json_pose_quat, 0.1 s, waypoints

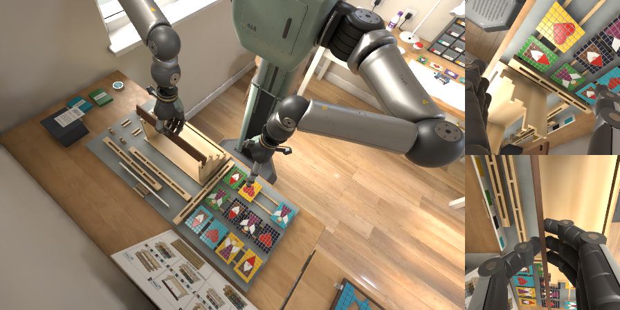R 491 -106 1082, 12 -1 -99, -99 2 -12, 0, tips 0 -8 144, 23 9 147, 0 9 146, -23 9 147. L 394 179 1042, 9 -16 -98, 83 55 -1, 126, tips 0 76 145, 23 -74 147, 0 -74 147, -23 -74 147. Base. Camera 776 296 1742, -45 -23 -86, -60 79 11
{"right": {"position": [0.491, -0.106, 1.082], "rotation": [0.039, -0.699, 0.713, -0.043], "gripper": 0.000, "thumb": [0.000, -0.008, 0.144], "index": [0.023, 0.009, 0.147], "middle": [0.000, 0.009, 0.146], "ring": [-0.023, 0.009, 0.147]}, "left": {"position": [0.394, 0.179, 1.042], "rotation": [0.080, 0.470, 0.878, -0.048], "gripper": 0.126, "thumb": [0.000, 0.076, 0.145], "index": [0.023, -0.074, 0.147], "middle": [0.000, -0.074, 0.147], "ring": [-0.023, -0.074, 0.147]}, "base": [0.000, 0.000, 0.000]}

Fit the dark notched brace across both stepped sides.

{"right": {"position": [0.489, -0.106, 1.077], "rotation": [0.037, -0.699, 0.713, -0.040], "thumb": [0.000, 0.015, 0.130], "index": [0.023, -0.007, 0.139], "middle": [0.000, -0.006, 0.139], "ring": [-0.023, -0.006, 0.139]}, "left": {"position": [0.395, 0.179, 1.042], "thumb": [0.000, 0.075, 0.145]}}
